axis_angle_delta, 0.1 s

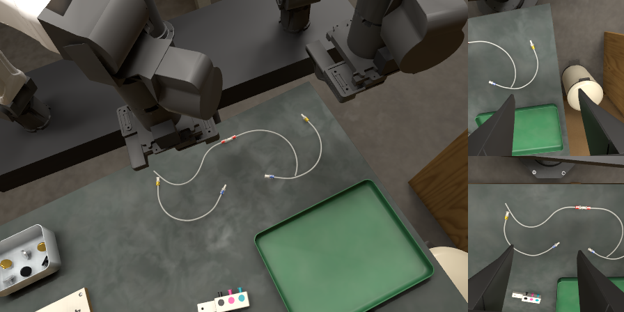R 266 -18 168, 4 2 -100, 2 100 2, 75. L 294 262 199, 1 1 -100, -1 100 0, 75. Camera 573 29 637, -41 5 -91, 35 93 -11

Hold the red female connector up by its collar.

right gripper: 6.9
left gripper: 6.0
